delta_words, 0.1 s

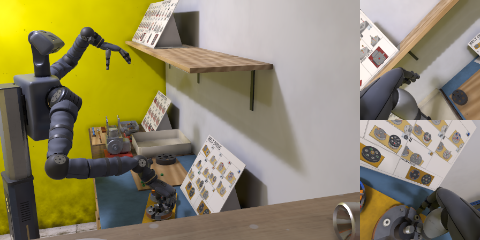R -63 754 1429, 1 100 -1, 99 -1 -16, 8, tips 15 30 124, 16 62 126, 7 45 63, -10 43 56, -22 42 51. L -332 236 2053, 23 97 10, -96 24 -12, 96, tips 15 12 123, 21 -106 124, 4 -106 125, -13 -107 122, -28 -104 102. Camera 1609, 0 26 97, 100 1 0

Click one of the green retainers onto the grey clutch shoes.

R right 0 open 1t500501500i499502500m500499507r500499506l500498505
